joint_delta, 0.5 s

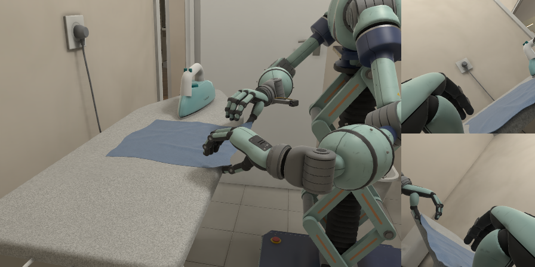R joints 47 -12 -90 82 -29 -31 75, 383 390 910, 34 66 -67, 30 60 74, 47, tips 15 14 124, 21 78 126, 4 74 125, -12 75 122. L joints -12 42 51 66 123 -78 -86, 391 638 906, 71 -33 -62, -57 25 -78, 34, tips 15 -21 124, 21 -69 125, 4 -70 125, -12 -71 122. Torso joints 406. Camera 264 1332 1214, 22 -91 -34, -97 -24 0

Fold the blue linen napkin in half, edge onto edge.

R489507500505490503500482t500509500i500488500m500490500r500490500 L500499502488501492489485t500493500i500508500m500510500r500510500
